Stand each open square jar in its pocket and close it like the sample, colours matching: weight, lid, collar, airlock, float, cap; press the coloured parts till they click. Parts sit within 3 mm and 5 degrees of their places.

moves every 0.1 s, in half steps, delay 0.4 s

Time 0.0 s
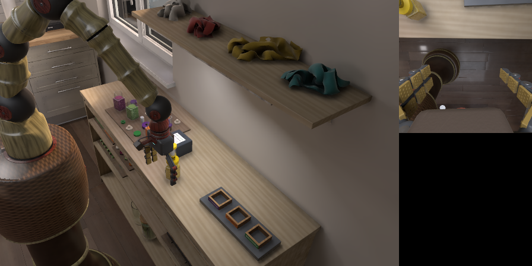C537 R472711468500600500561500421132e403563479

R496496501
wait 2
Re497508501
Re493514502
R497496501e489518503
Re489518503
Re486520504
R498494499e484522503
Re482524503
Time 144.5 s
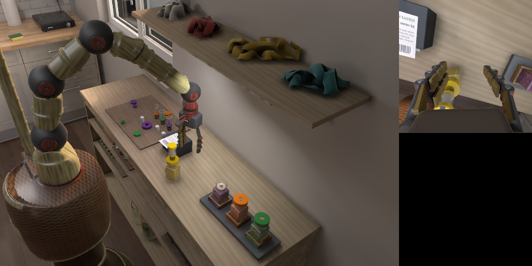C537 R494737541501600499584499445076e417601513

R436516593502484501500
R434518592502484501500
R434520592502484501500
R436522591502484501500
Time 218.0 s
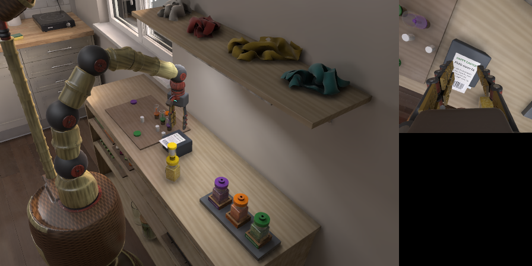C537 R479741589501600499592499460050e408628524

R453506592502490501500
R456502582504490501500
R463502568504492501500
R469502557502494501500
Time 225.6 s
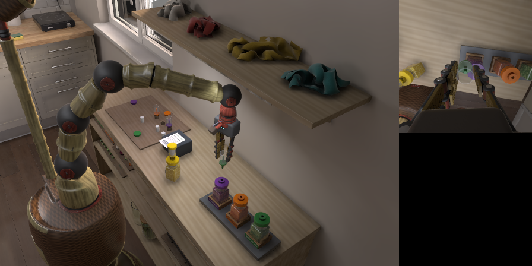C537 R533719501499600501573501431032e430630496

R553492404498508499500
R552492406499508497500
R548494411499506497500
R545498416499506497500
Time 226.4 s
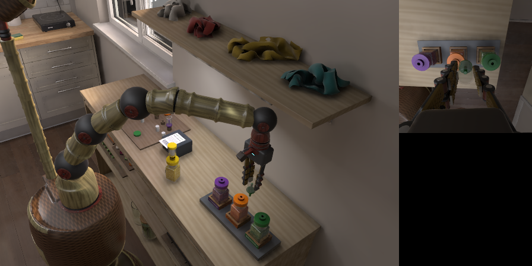C537 R556716461500600501563501422032e453646480

R509514480
R503510492
R498504499
R496498501
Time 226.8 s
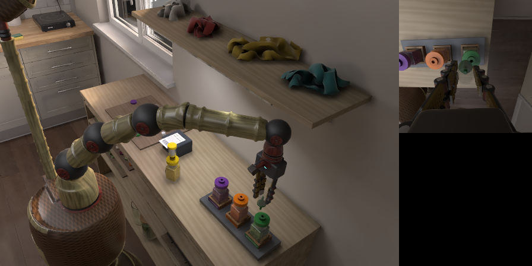C537 R564718448499600500561501421032e462656473

hold
hold
hold
hold
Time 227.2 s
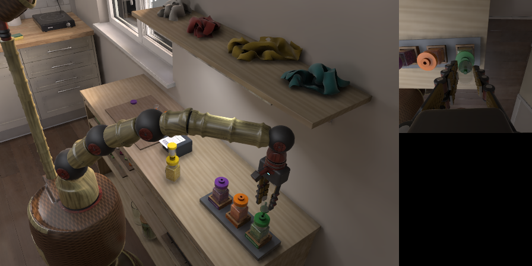C537 R565721445500600500561500421032e464659472

R492496504
R492496506
hold
hold
hold
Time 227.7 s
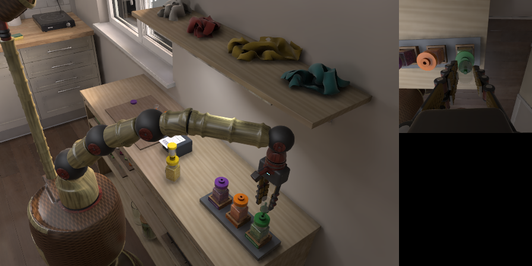C537 R565721445500600500561500421032e464659471

R496502499
R497504497
R496506499
R496506499
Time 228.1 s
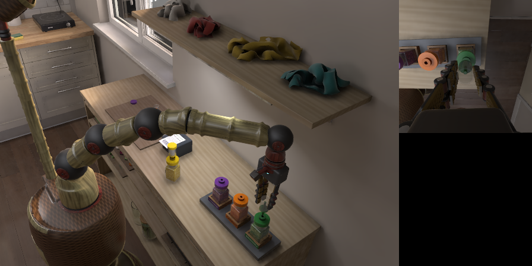C537 R565721445500600500561500421032e463658472

R496508501
R496506501
hold
R496498501
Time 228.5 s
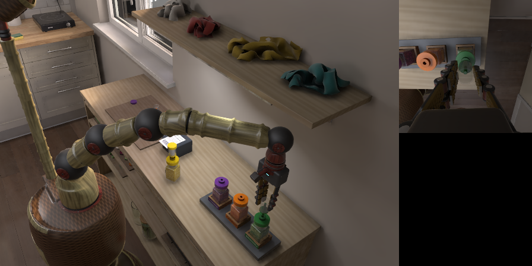C537 R565722445500600500561500421032e463659472

hold
R496498501500502500500
hold
hold
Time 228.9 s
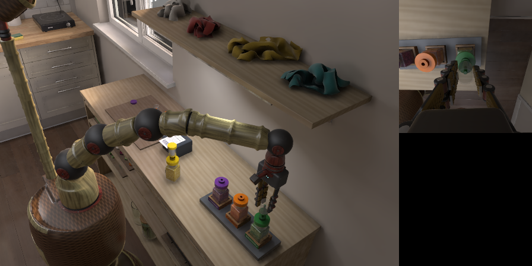C537 R565724445500600500561500421032e463659472

hold
R496500501
R496504501
R497508501
R497508501
R496508501
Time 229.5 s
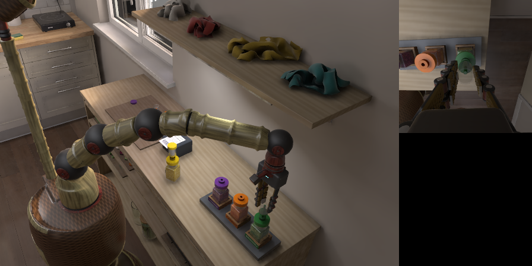C537 R565725445500600500560500420032e463659472

R496506501
R494506500
R496510501
R496514501
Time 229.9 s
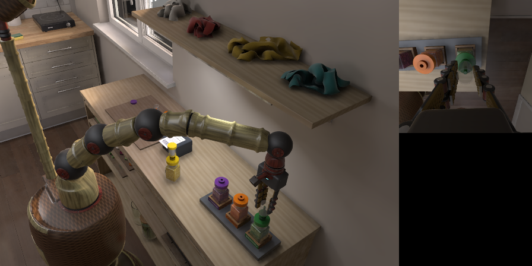C537 R565727445500600500560500420032e463659472

R496518501
R496524501
hold
R496524501
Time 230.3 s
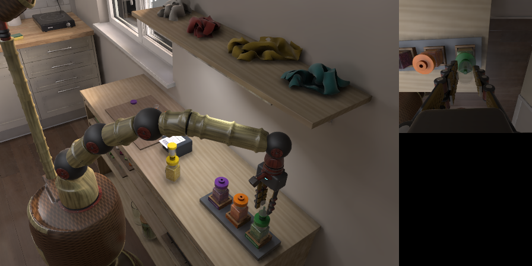C537 R565727445500600500561500420032e463658472

hold
hold
R496514501
R496506501
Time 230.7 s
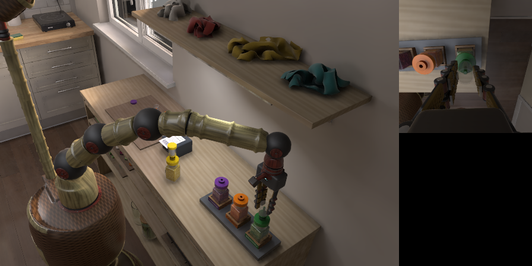C537 R565727445501600500561499420032e463659472

R496500501
R496498501500500500514
R496496501
hold
hold
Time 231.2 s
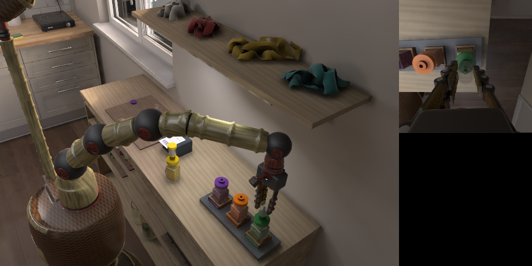C537 R565727445500600500560500420032e463659472

hold
hold
R496492501
R496480501
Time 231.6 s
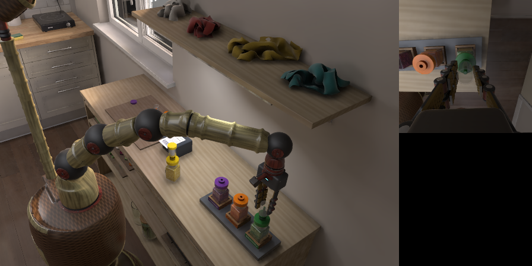C537 R565727445500600500560500420034e463659472

R496466501
R496456501
R495458503500500500504
R489468513
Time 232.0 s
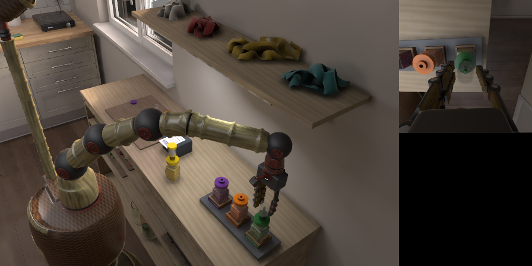C537 R565727445500600500560500420046e463659472

R481478525
R468486546
R458492564
R449500584
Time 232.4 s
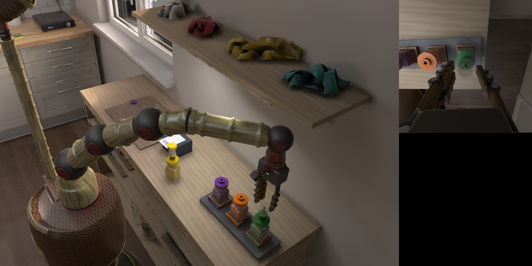C537 R565720445500600500560500420046e463658472

R443504597
R439508602
R437508601
R437510601
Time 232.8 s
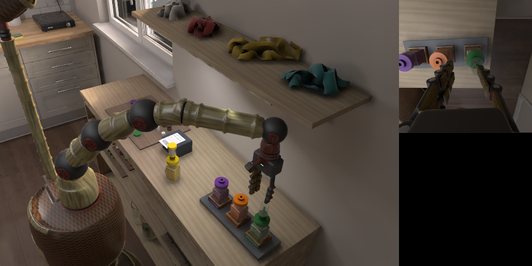C537 R560718453500600500560500420050e457650477

R439510602
R438510604
R438510604
R436510603
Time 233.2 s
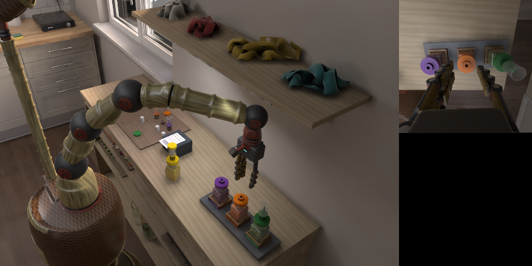C537 R548720473500600499560499420050e444639486

R437510601
R439510602
R439512602
R438512604
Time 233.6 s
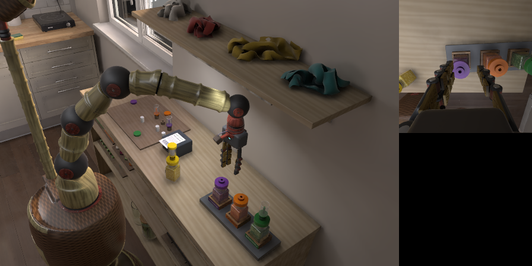C537 R537723494500600499561499420050e433632495

R438510604
R436510603
R437510601
R439510602
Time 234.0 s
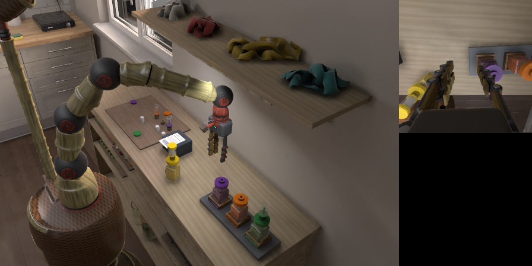C537 R524726515500600499561499420050e424628501

R439510602
R439512602
R439512602
R439512602
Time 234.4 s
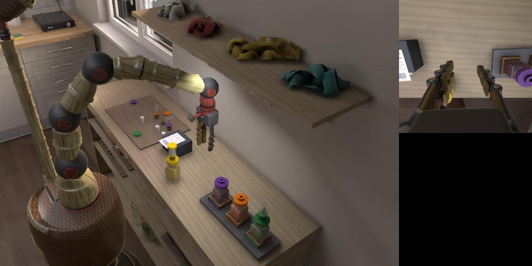C537 R512729536500600499561499420050e416626507

R439510602
R440510600
R441510601
R441510601
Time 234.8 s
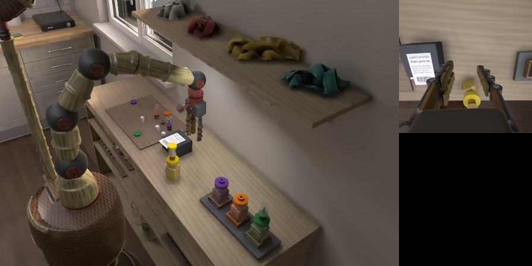C537 R500732557501600499561499420050e412626512

R441510601
R441512601
R441512601
R441512601
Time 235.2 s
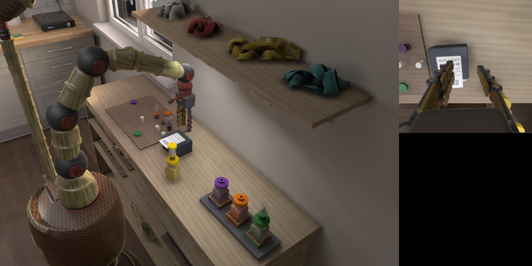C537 R488735578501600499561499420050e409626519

R440510600
R440510600
R442510599
R444510599
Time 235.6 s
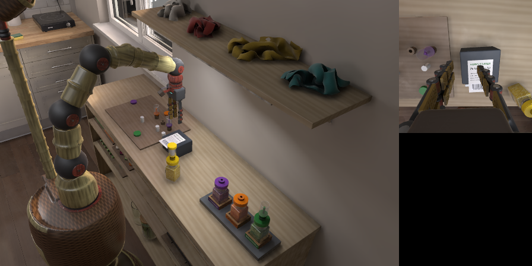C537 R476738599501600499561499420050e409629528

R445512598
R447510592
R450508580
R458506568
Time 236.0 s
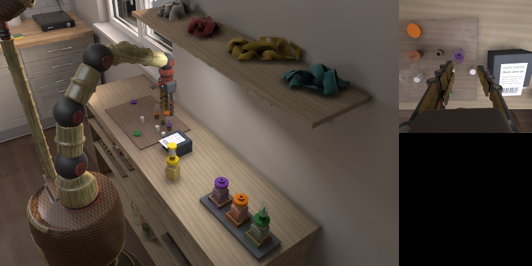C537 R464740620501600499561499420050e408632539

R464506558
R472504548
R477500539
R486500525
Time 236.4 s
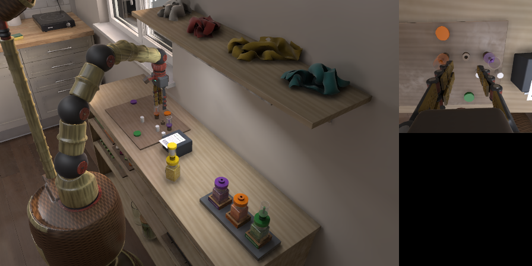C537 R453743639501600499561499420050e406638551

R491498514
R494498504
hold
hold
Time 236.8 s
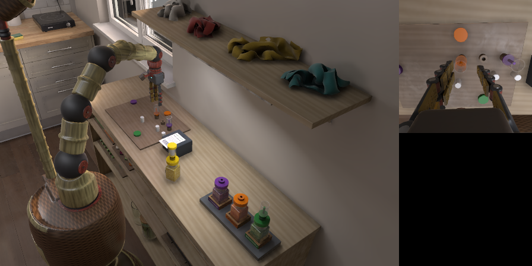C537 R447745650501600500561499420050e405642558

hold
hold
hold
R503496492
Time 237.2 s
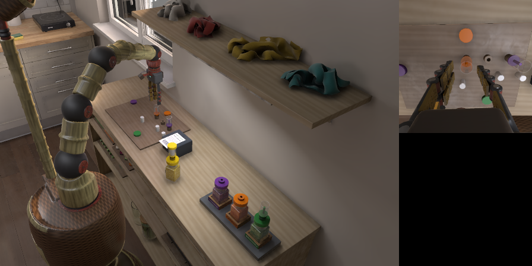C537 R445745652500600500561500420050e405643559

R504496493
hold
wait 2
R496508494
R494522492
